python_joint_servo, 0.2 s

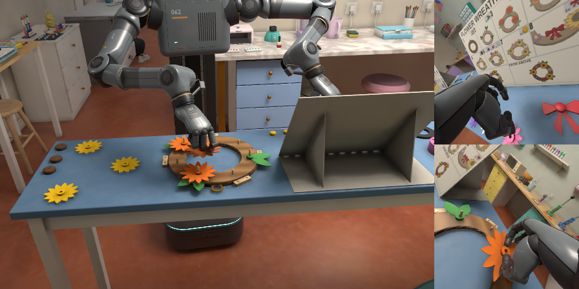R joints 46 34 -49 93 38 -65 32, 656 -46 81, 1 0 -100, 90 43 1, 7, tips 17 29 107, 25 61 109, 6 44 64, -13 42 57. L joints 23 90 -46 125 37 -68 94, 524 378 87, 0 0 -100, -82 -58 0, 12, tips 17 -26 107, 26 -66 109, 6 -43 75, -13 -41 67. Torso joints 611. Base. Camera 1541 -133 603, -86 13 -49, 16 99 -2
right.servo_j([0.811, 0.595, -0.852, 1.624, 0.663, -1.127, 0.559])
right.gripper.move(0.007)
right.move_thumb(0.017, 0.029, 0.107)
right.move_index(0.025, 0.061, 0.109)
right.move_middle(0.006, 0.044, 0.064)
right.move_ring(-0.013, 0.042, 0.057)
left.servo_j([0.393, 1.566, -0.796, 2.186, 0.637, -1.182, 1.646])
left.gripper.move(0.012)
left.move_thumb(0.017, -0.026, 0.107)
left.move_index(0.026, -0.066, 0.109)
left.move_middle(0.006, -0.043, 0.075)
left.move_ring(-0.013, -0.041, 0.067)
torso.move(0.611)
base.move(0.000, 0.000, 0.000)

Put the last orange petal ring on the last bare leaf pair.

right.servo_j([0.862, 0.499, -0.914, 1.587, 0.597, -1.158, 0.655])
right.gripper.move(0.000)
right.move_thumb(0.018, 0.037, 0.104)
right.move_index(0.025, 0.054, 0.106)
right.move_ring(-0.013, 0.041, 0.057)
left.servo_j([0.392, 1.565, -0.796, 2.185, 0.636, -1.181, 1.646])
left.move_middle(0.006, -0.044, 0.074)
